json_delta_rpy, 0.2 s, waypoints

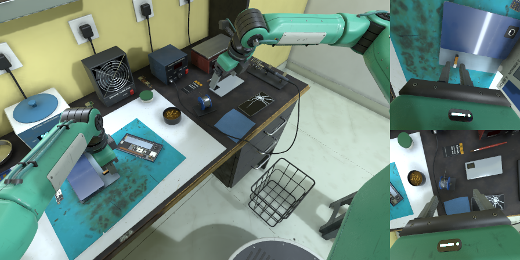R 597 -321 153, 35 -5 -94, -14 -99 0, 90. L 702 113 24, 0 -1 -100, 99 -12 0, 23. Base. Camera 271 200 621, 42 -48 -77, -76 -65 -2

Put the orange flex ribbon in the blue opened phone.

{"right": {"position": {"x": 0.0, "y": -0.3, "z": -0.1}}, "left": {"position": {"x": -0.2, "y": -0.6, "z": -0.8}, "grip": 0.06}, "base": {"forward": 0.0, "left": 0.1, "turn_left": 0.0}}
